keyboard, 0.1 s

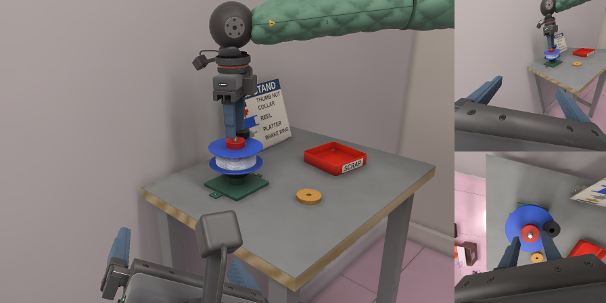R 7 281 792, 0 100 0, 37 0 93, 42. L -54 249 323, -21 17 96, 89 44 12, 110. Camera 418, -1 39 92, 100 4 0

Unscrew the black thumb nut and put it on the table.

R> f1 e12
